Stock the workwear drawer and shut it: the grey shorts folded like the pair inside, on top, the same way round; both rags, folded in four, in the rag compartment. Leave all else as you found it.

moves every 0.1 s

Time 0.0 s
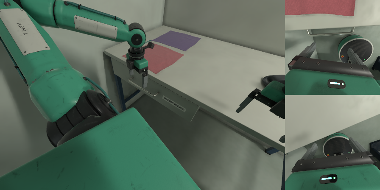C548 R590586293500600499557499418110e632558215 L494599364501600500557500418110e406518347 E555547

R500499499 L500499499
E491499
E469498
E436496
E403494
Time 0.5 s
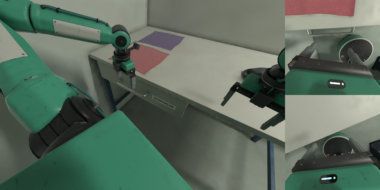C547 R578586307500600499570499428110e632558237 L472600361501600500570500428110e388518330 E546546

E376492
E361491
E358491
E370492
E394494
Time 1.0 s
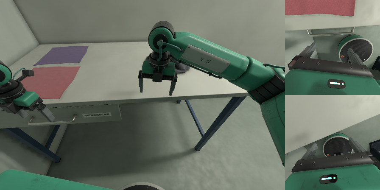C544 R507587338501600499600499492110e594559321 L391601310500600501600500492110e348519231 E505544

E428496
hold
hold
hold
hold
hold
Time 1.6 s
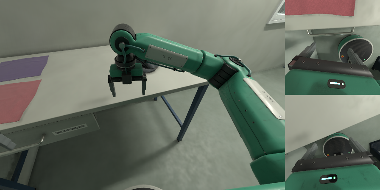C544 R486587337501600500599499511110e574560336 L377601287500600501599500510110e350520202 E494543

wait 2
R501499499
R501498499
R501496499
R501495499e500496500 Le498497503
R501493499e501493500
R501492499e500493500 L501500499e497495504
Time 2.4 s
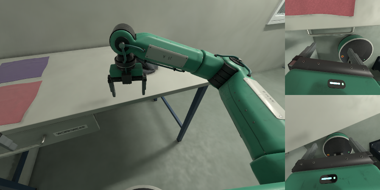C544 R486587337501600500599499511110e574560336 L377603287500600501599500510110e349520202 E494543

R501491499e499493500 Le497496504
R501490499e499491500 Le497495504
R501488499e500489500 Le496493505
R501487499e500488500 Le496493505
R501485500e499486500 Le496492506
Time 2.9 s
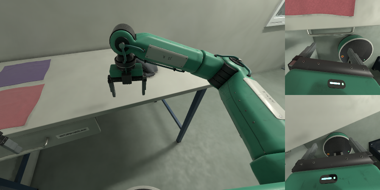C544 R486587337501600500599499511110e574560336 L377609287500600501599500510110e348522204 E494543

R501484500e499485500 Le495492506
R501483499e499484500 Le495491507
R501483498e500484500 Le495492507
R501481499e499483500 Le495492507
R501480500e499482500 Le494492507
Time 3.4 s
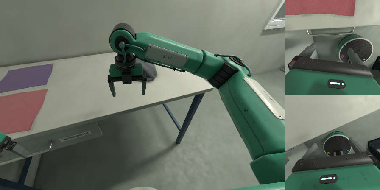C544 R486587337501600500599499511110e574560336 L377618287500600501599500510110e346526207 E494543

R501479499e499481500 Le494492507
R501479499e499480500 Le494493507
R501478499e499480500 Le494493507
R501477499e499479500 Le494493507
R501476499e499479500 Le494494507
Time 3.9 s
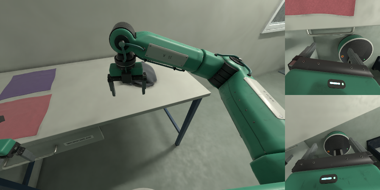C544 R486586337501600500599499511110e574560336 L377629287500600501599500510110e343532211 E494543

R501476499e499479500 Le495495507
R501480499e499482500 Le495496506
R501481499e499482500 Le495497505
R501482499e500482500 L501498499e495497505
R501479499e499480500 Le495497505
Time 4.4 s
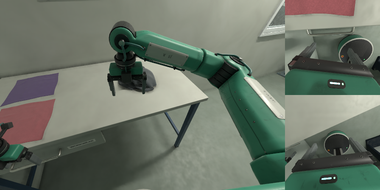C544 R486586337501600500599499511110e574560336 L377640287500600500599500511110e341540214 E494543

R501478499e499479500 Le495497505
R501478499e499479500 Le496498505
R501481499e499482500 Le496498504
R501479500e499481500 Le497499504
R501481499e499482500 Le497499503
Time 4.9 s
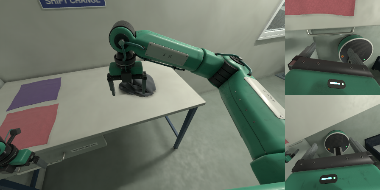C544 R486585337501600500599499511110e574559336 L377650287500600500599500511110e339548216 E494543

R501482499e500483500 Le497499502
R502480499e500482500 L501498499e498500503
R502480499e500482500 Le498500502
R501481499e499483500 Le498500502
R501481499e499481500 Le498499502
